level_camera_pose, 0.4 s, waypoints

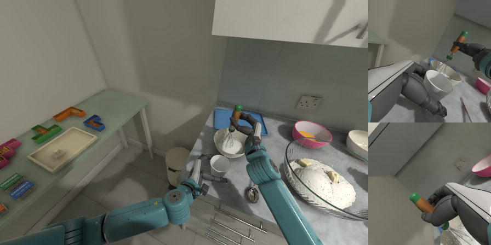R 203 365 446, -57 0 82, 82 -3 57, 22, tips 16 33 123, 21 70 126, 4 70 126. L 129 503 310, 89 36 27, 28 2 -96, 90, tips 15 6 125, 21 -100 126, 4 -99 126. Base. Head 12 41. Camera 558, 0 66 75, 100 0 0
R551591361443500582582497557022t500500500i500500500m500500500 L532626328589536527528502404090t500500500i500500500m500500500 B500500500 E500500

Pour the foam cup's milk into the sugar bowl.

R555591352443501582582497557008t504526489i500483496m500490497 L532626327589536527528502404090
